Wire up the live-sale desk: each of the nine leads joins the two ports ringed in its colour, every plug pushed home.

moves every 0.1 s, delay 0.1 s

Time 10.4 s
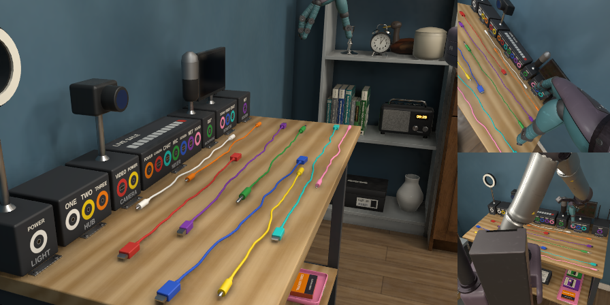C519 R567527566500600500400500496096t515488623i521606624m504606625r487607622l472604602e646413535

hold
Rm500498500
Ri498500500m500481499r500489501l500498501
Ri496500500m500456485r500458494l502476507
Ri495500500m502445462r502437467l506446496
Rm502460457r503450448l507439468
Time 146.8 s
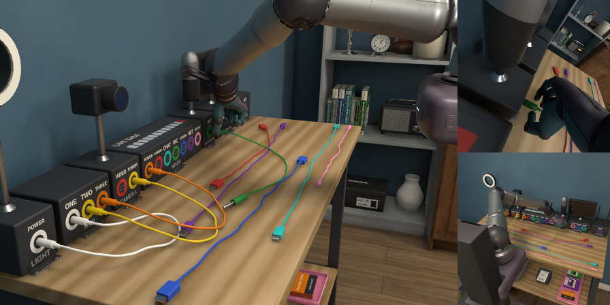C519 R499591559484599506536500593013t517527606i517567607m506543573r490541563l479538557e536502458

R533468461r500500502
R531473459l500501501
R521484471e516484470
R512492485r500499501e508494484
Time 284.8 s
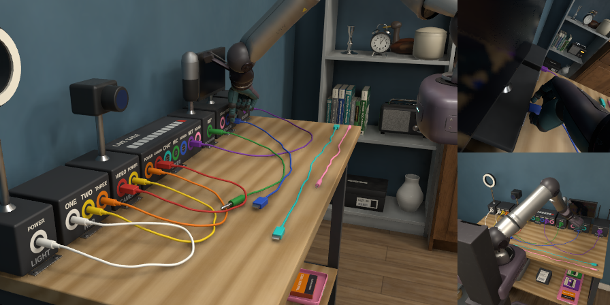C519 R507588592474596513538498592012t508531623i515569626m507545564r490542557l478541551e570478535

R516501498499498501500t505497501m499499507r500498506l500499503
R516502497499498501500m500501506l500501504
R515502498499498500500t502500500m500501504r500499505l501499504
R511501498i500499500m500500502r500500502l501499504
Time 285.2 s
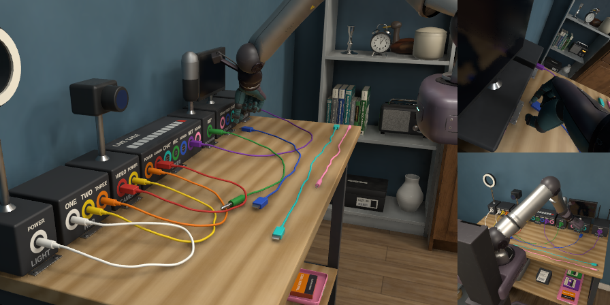C519 R512589592473596511537500593015t514526624i515569625m506543572r490540564l478540556e573476536

Rm500500502r500500502
hold
hold
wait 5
R503490499500503501500t501498500i500501500
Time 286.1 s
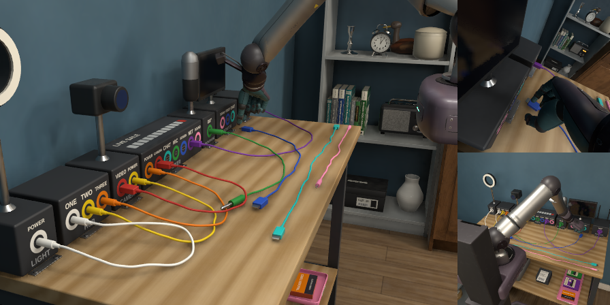C519 R514589592473596510536500593015t515526624i515568625m507543574r490540566l479539560e574474536

R507482500500506501500
R518481502500510501500
R528488504500513500500
R527501504500513500500
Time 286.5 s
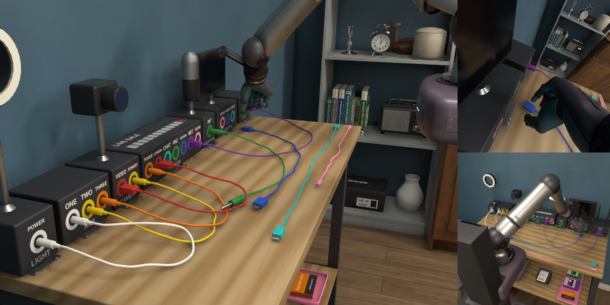C519 R517585592473595513543500590017t515524624i515569625m507543574r490540566l479539560e576471535

R519512503500511500500
R509512501
hold
R501502499
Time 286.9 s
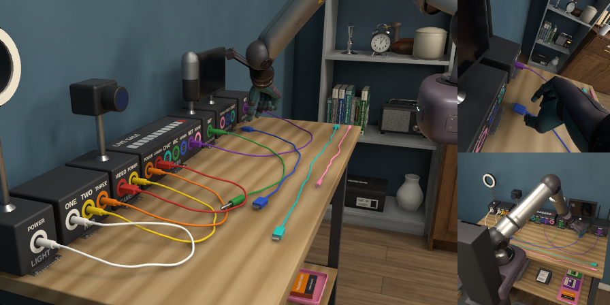C519 R523588593475595515553500585017t515524624i515569625m507543574r490540566l479539560e577472536

hold
hold
R497504502
R495510503
R493515504500500499500
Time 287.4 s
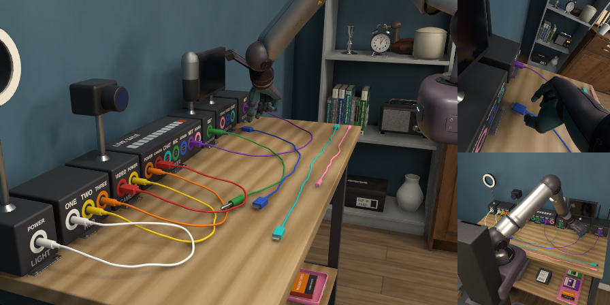C519 R523588593475595516553500585017t515524624i515569625m507543574r490540566l479539560e576473536

R493517504
R494516503
R497514502
R499511500
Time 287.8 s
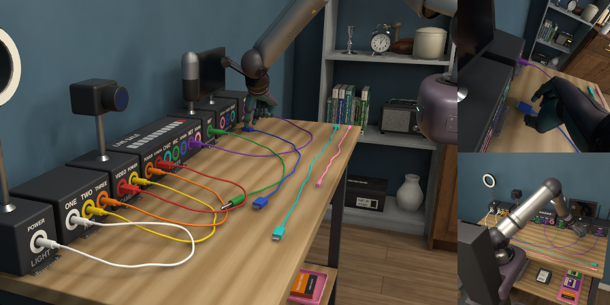C519 R521594595476596515553500585017t515524624i515569625m507543574r490540566l479539560e573478538

R500509500
hold
hold
hold
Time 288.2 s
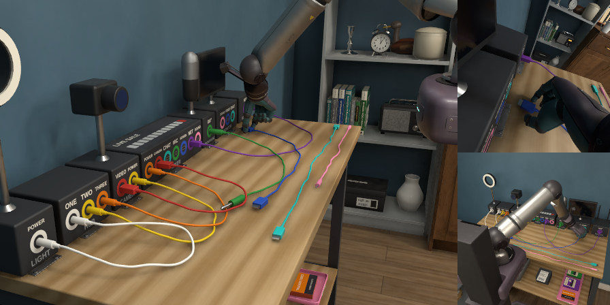C519 R520597595476596516553500585017t515524624i515569625m507543574r490540566l479539560e572481538

Rt500504500i500496500
hold
Ri500495500
Rt500504500i500495500
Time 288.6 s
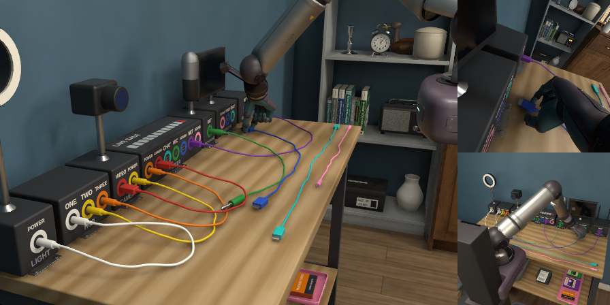C519 R520597595475596515553500585015t515525624i515566625m507543574r490540566l479539560e572481538

Rt500504500i500495500
Rt500505500i500495500
R502502500t501500500i500495500
Rt500499500i501495500
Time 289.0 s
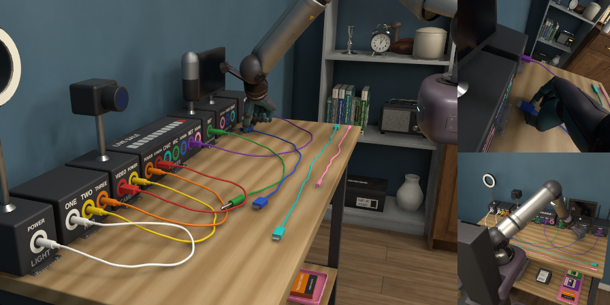C519 R520597595475596515553500585010t515527625i515561626m507543574r490540566l479539560e572481538

Rt500507498i501495498
Rt501518495i502487494m500500498r500500498l500501498
Rt502528491i504479490m500500497r500500497l501500497
Rt502529490i504477490m500500497l501501497
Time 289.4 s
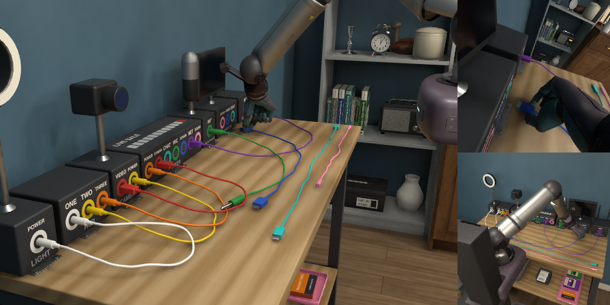C519 R520597595475596515553500585008t515527624i516557625m507543573r490540565l478539558e572481538

Rm500500497r500500497l501501497
Rm500500497r500500497
R502501500i503476489m500500497l500500498
Rt503526490m500500497r500501497l500500498
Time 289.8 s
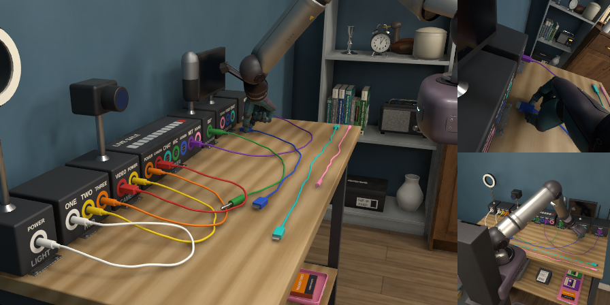C519 R520597595475596515553500585007t515529624i518558625m507543569r490540561l479540555e572481538

R502500500
Rm500500497r500501497l500501498
hold
R502498500t503526491m500500497r500501498l500501498
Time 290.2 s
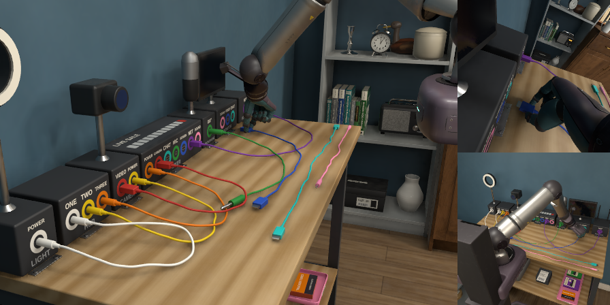C519 R520597595475596515553500585007t515529624i516558625m507544566r490541558l478541553e572481538

R502495500
R502492500t503523492i504479490m500501498r500501499l500501499
R501488499t502515496i502486495r500501499
R501484496500496500500t502512497i501490496m500501499
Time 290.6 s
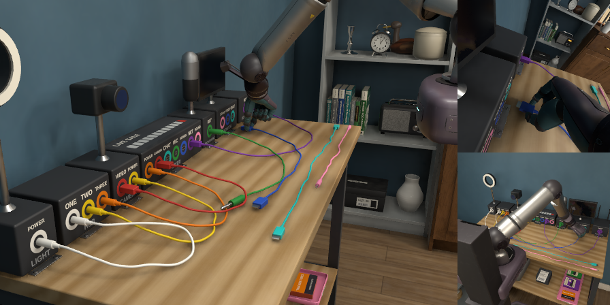C519 R520595595476596515553500585007t515529624i517558625m507544563r490542557l478542551e572480538

R500481491500491500500r500501499
R499482485500487500500
R497486480500486500500
R492492483500489500500
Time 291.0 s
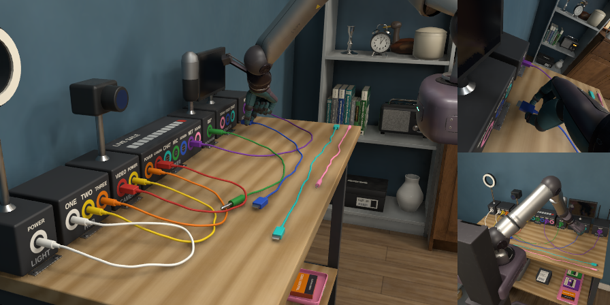C519 R520591593475596514546500589008t515529624i516559625m507545563r490543556l478542551e575474537

R488496488500492500500
R489498494
hold
hold
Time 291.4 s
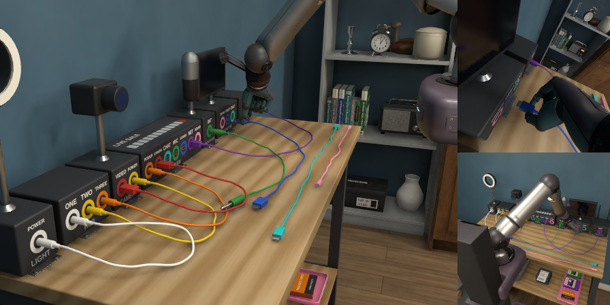C519 R517589588473596511536500593008t515529624i516559625m507545563r490543556l478542551e575472535

hold
R501499500
hold
R499499501500501501500
R497499503500502501500
R494498504499503500500
R492498505500503500500
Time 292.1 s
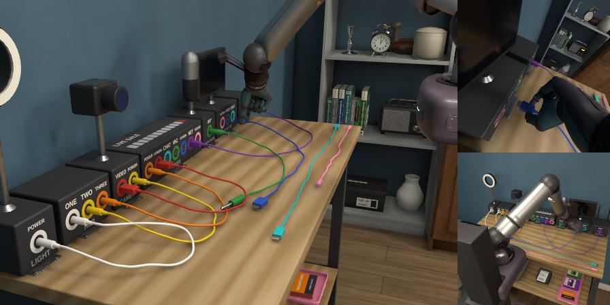C519 R516588589473596511537500593008t515529624i516559625m507545563r490543556l478542551e575472535

R492498505500502500500
R493499503
R495499502
R496499501
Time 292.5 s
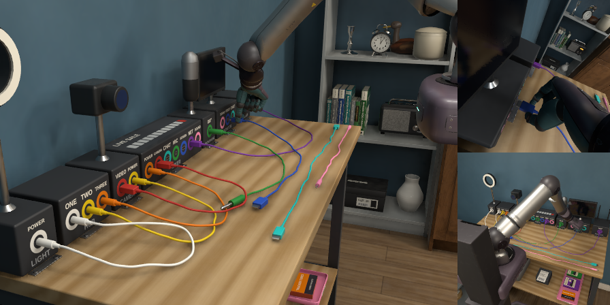C519 R513588591473596511539500592008t515529624i516559625m507545563r490543556l478542551e574474535

R496499501
R496499500
R496500499
R495499498
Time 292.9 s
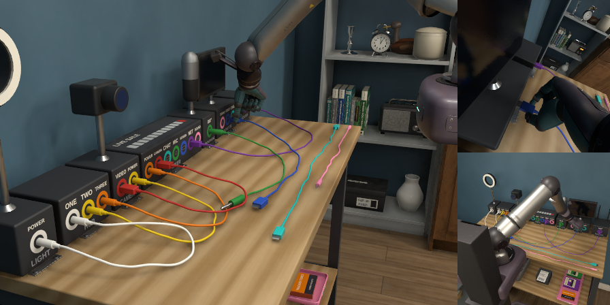C519 R512588591474596511539500592008t515529624i516559625m507545563r490543556l478542551e573475536

R494499498t502514496i502486495
R495499499t503517495i503483494
Rt503519494i503480492
Rt504522493i504478491
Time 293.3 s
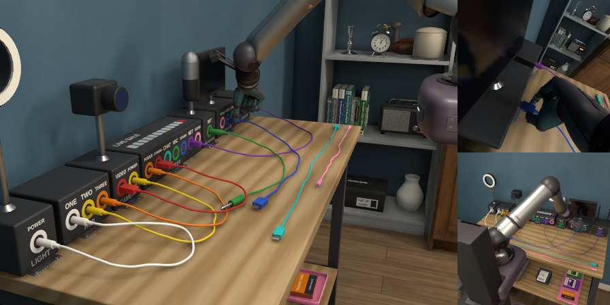C519 R511588591474596511540500592007t514530624i516559625m507545563r490543556l478542551e572476536

Rt505524492i505475489
Rt505525491i505474488
Rt505528489i506470486
R495499499501499500500t506531487i507468484
R492499499503499500500t506532486i507467483
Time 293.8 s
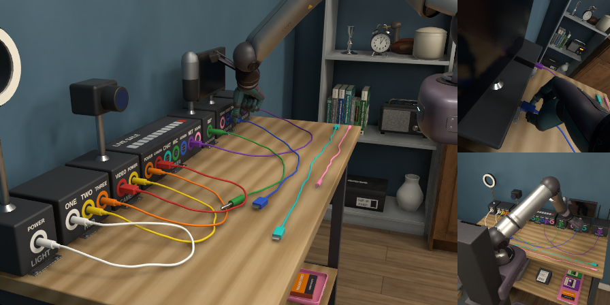C519 R511588591474596511540500592007t514531624i516559625m507545563r490543556l478542551e572476536

R490499499504499499500
R488499499504500500500i507467482
R488499499503500500500
R487499498
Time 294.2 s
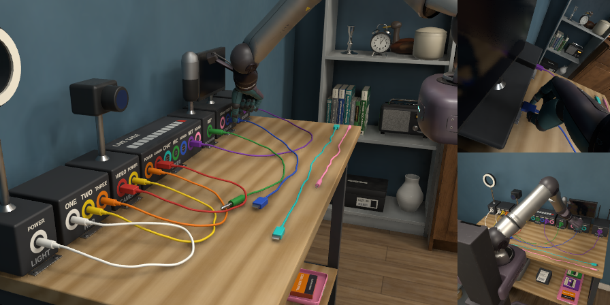C519 R510588591475596515540496592006t512532623i516560625m507545563r490543556l478542551e570477535

R487499499498499502500t507531486
R489499500494498504500
R493499501
R497499500497498502500
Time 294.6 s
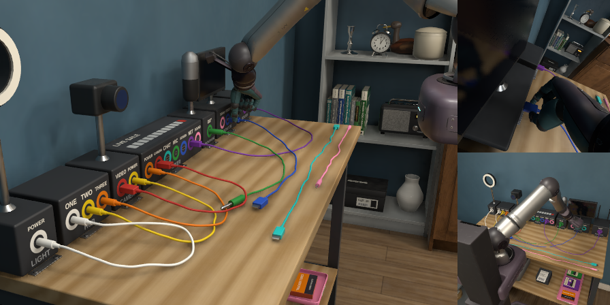C519 R509588592475596514541497591005t508534622i515561626m507545563r490543556l478542551e570478535

hold
R497500498
hold
hold
R495499497500502501500
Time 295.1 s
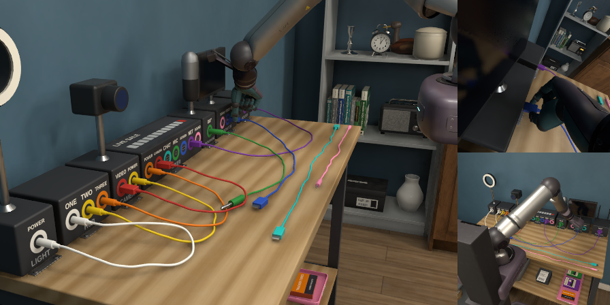C519 R509588592474596511540500592004t508534622i515561626m507545563r490543556l478542551e572477536

R495500496501505501500
R494500496502507500500
R494500496503507500500
R493500497499507501500
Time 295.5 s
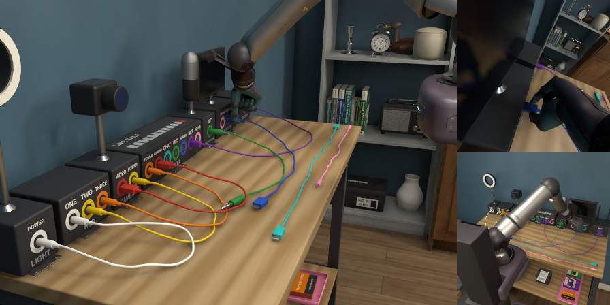C519 R509588592475596514545499589004t508534622i515561626m507545563r490543556l478542551e571478535

R494500497496507503500
R494500497498505502500
R494499497503502500500
R493499497503500499500
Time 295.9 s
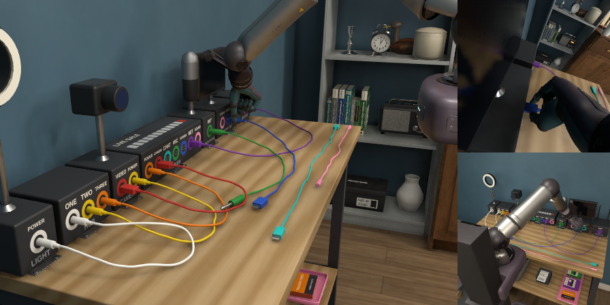C519 R509588592475596514552501585004t507534622i515561626m507545563r490543556l478542551e570479535

R494499498500499501500
hold
hold
hold
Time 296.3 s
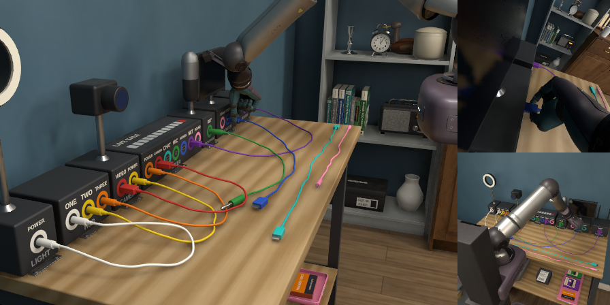C519 R509588592476596516553499585004t507534622i515561626m507545563r490543556l478542551e569480535

R500499499500500500500
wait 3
R501499499500500500500
hold
hold
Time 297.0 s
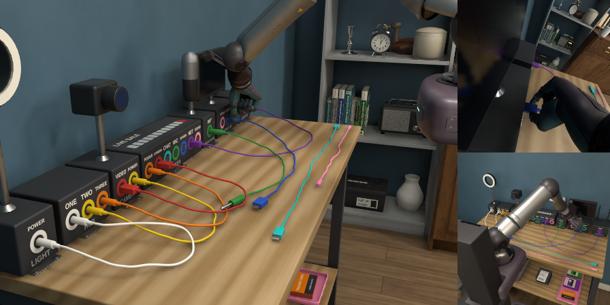C519 R509588592476596515553499585004t508534622i516561626m507545563r490543556l478542551e569479535

hold
R501499499t512529487i507466482
hold
hold
hold
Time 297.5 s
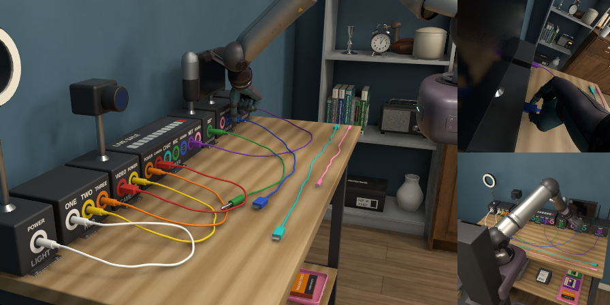C519 R509588591476596515553499585005t509533622i516560625m507545563r490543556l478542551e569479535

hold
Rt506518494i503481492
Rt500502500i500498500
Rt500498500i500502500
Rt501497500i500504500
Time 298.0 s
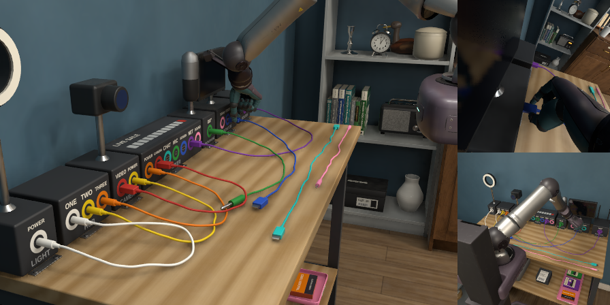C519 R509588591476596515553499585007t508531623i515561626m507545563r490543556l478542551e569479535

Rt503494500i500507499m500500502r500499502l500499501
Rt505494501m500499505r500498504l501498503
Rt505497501m500497506r500499503l501498506
Ri500501500m499499507r500499506l500499504
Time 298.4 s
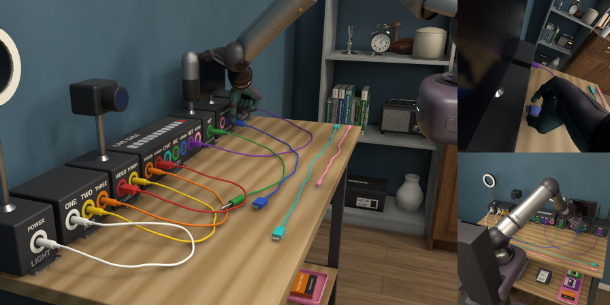C519 R509588591476596515553499585016t512525623i515568625m507544566r490541559l478540553e569479535

R500500500t502501501m499500506
R498500500500499501500m500500502r500500504l500500502
Rm500500502r500500502
R501499499t501500500m500501502r500500502
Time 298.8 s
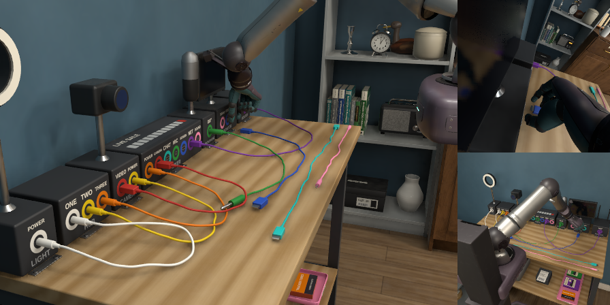C519 R509588592476596515552500585015t514526624i515569625m506543572r490541564l478540557e569479535

R504499500m500501502l501500501
R504499500r500499501l501500501
R505500499500497501500m500500501
R508502498500493501500l500499501
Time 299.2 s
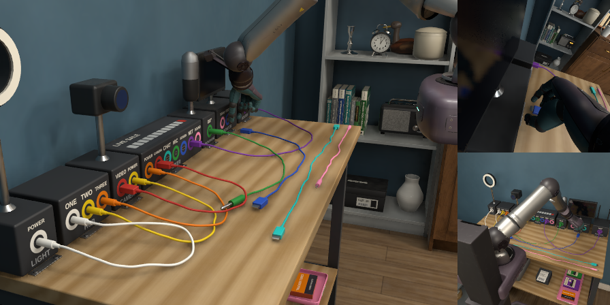C519 R509588592475596515552500585016t515526624i515569625m506543574r490540566l479540558e570479535

R512503497500489500500
R515503496500486500500
R514503496500487500500
hold
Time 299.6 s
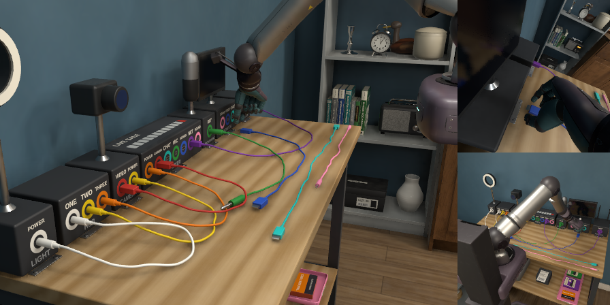C519 R513589591473596512541500591016t515526624i515569625m506543574r490540566l479539559e572476536

hold
hold
hold
R503490499501502502500t500499500i499501500
R507482498501503504500
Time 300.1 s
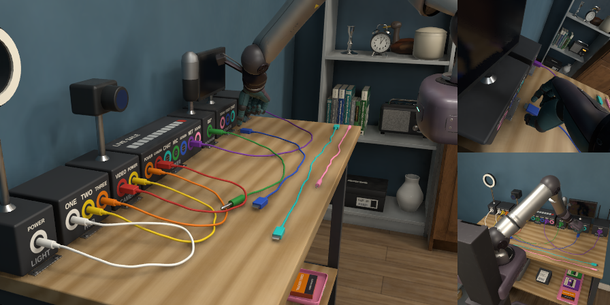C519 R514590590473596510536500593016t515526624i515569625m506543574r490540566l479539559e574474536

R518480496502506506500
R528487494503507506500
R527501494503507506500
R518511495503505505500
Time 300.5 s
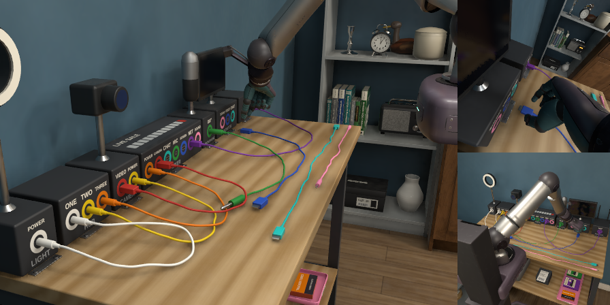C519 R519585590468594514541500591017t515525624i515570625m506543574r490540566l479539559e577468534

R509512497
R503508498
hold
hold
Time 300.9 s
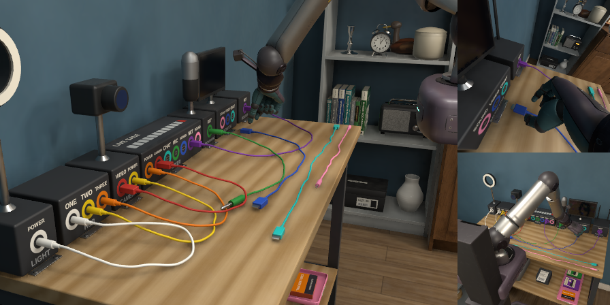C519 R523588589465592518545500589017t515525624i515570625m506543574r490540566l479539559e576469533

hold
R497504502
R494509504
R491514505
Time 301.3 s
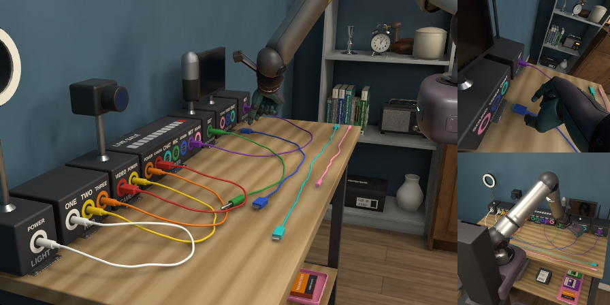C519 R523588589465592518545500589017t515525624i515570625m506543574r490540566l479539559e576469534

R491516505499499500500
R494516503
R497514501
R499511500
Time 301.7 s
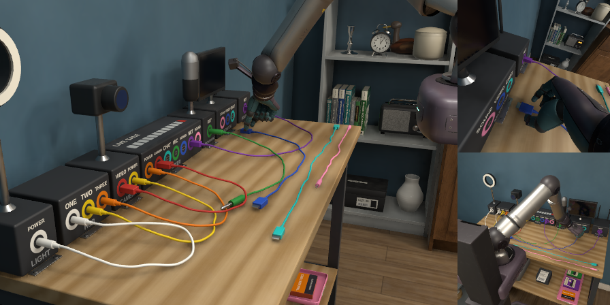C519 R520594590465592517545501590017t515525624i515570625m506543574r490540566l479539559e574474535

R500508500
R500505499
hold
hold
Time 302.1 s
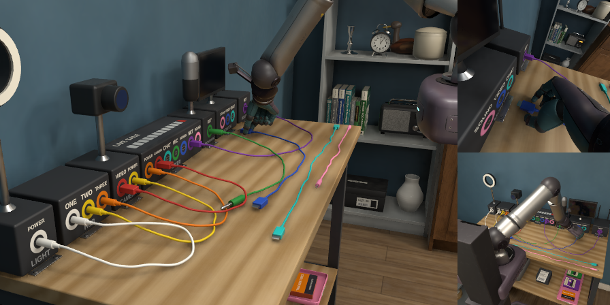C519 R520597591465592517544501590017t515525624i515570625m506543574r490540566l479539559e572477536

Rt500505500i500496500
hold
Ri500496500
R501502500t500505500i501496500
Rt499505500i500496500
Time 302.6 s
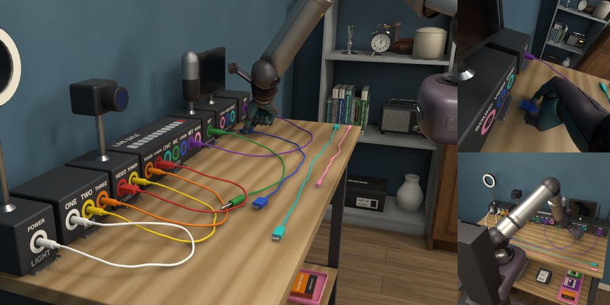C519 R519597590465592517544501590013t515527625i515566625m506543574r490540566l479539559e572477536

Rt499505500i500496500
Rt499506499i500496500
Rt499507499i500495500
Rt500507498i501495499
Rt501517495i503486495m500500497r500501498l500501498
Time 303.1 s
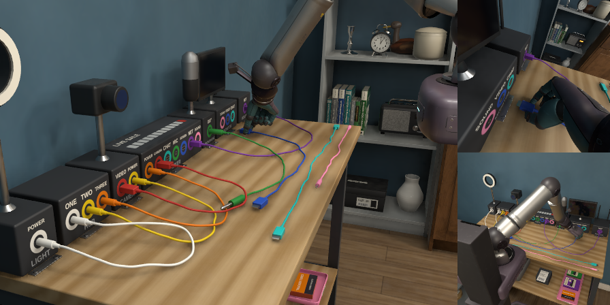C519 R519597590465592517544501590008t516530625i515562626m506543574r490540566l479539559e572477536

Rt502527490i504477490r500500497l501500497
Rt502528489i504475489m500500497r500500497l501501497
Rt502529489m500500497r500500497l501501498
Rt502528489m500500497r500500497l500500498
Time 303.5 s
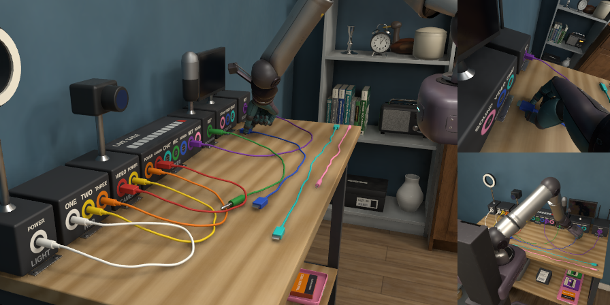C519 R519597590465592517544501590006t516532625i516560625m506544572r490540563l479539557e572477536

R501501500i503475489m500500497r500500497l500500498
Rm500500497r500500497l500500498
R502500500
Rm500500497r500501497l500501498
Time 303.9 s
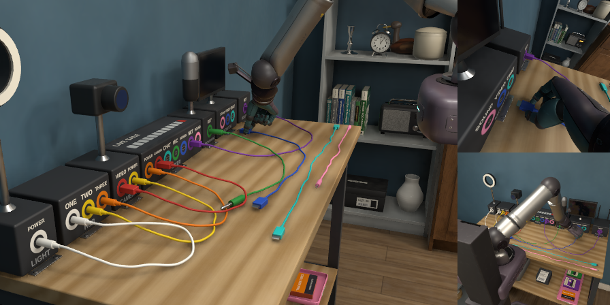C519 R519597590465592517544501590005t516532625i515561625m506544568r491540560l479540554e572477536

hold
R501498500m500500497l500501498
R501496500m500501498r499501499l500501499
R501492500t502525491i504478491m500501498l500501499
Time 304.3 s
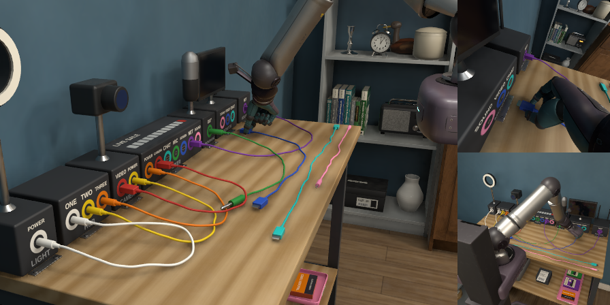C519 R519597590465592517544501590005t516532625i515561625m507544565r491541557l478541552e572477536

R501487500t501517495i502486495r499501499
R503481503498499501500t501513496i502489496r500502499
R506474508496498502500
R508469518493497503500
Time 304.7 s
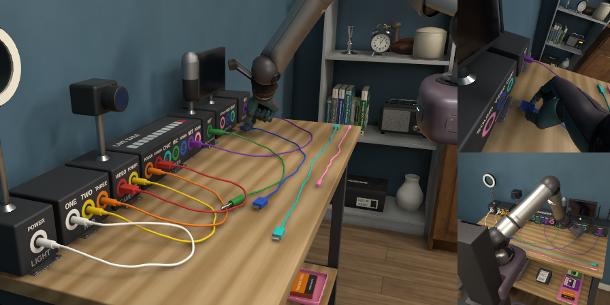C519 R520593591465592516544501590006t516532625i515562625m507545563r490542556l478542551e574474536

R508467525490496504500i502487496
R503474522489496505500
R497485512489495505500
R489502495490496505500
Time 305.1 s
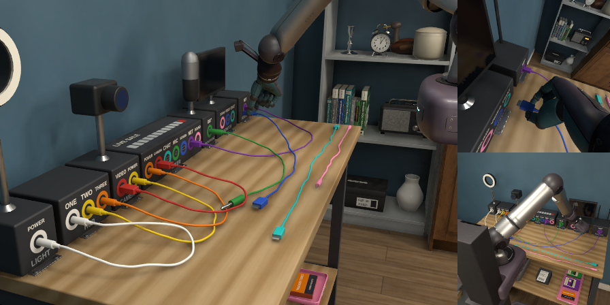C519 R522584597461592506541512591006t516532624i515562625m507545563r490543556l478542551e584468539

R485515482492496504500
R485520476495498503500
R487518477
R492511484
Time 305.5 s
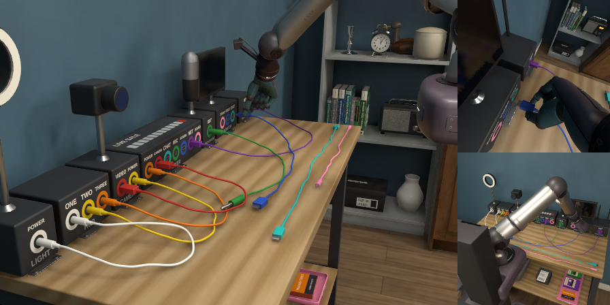C519 R517586593456590495536523591006t516532624i515562625m507545563r490543556l478542551e587471542

hold
hold
hold
hold
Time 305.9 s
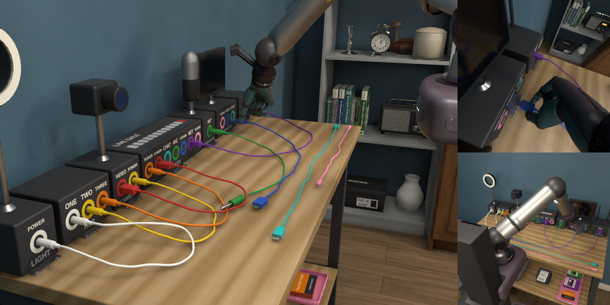C519 R515589590456590494536523590006t516532624i515562625m507545563r490543556l478542551e584472541

R500498498505500498500
R499497497511500496500
R497496496515499494500
R497496496516500494500
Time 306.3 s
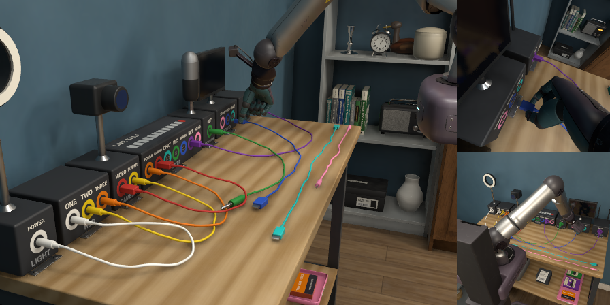C519 R515589589458591500536516592006t516532624i515562625m507545563r490543556l478542551e581472539

R498496498514500495500
R499497498510500497500
R500498499506500498500
hold
